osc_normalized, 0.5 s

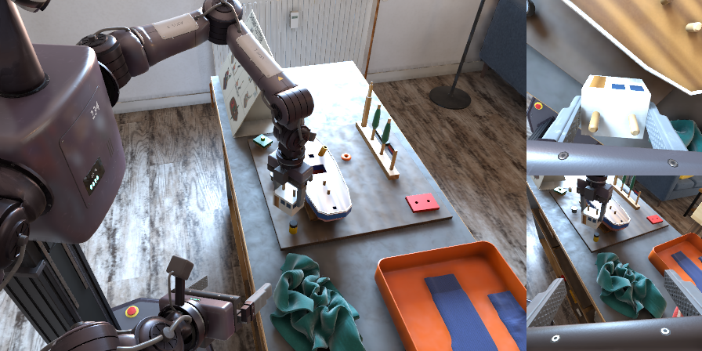R 407 -178 321, 34 79 -52, 94 -21 28, 110. L 479 234 116, 0 0 -100, 81 -59 0, 65. Base. Camera 505 -553 945, -8 71 -69, 99 11 -1

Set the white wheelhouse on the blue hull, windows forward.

[0.000, 0.000, 0.000, 0.000, 0.000, 0.000, -1.00, 0.055, -0.214, 0.249, 0.002, 0.003, 0.563, -0.01, 0.000, 0.000, 0.000]
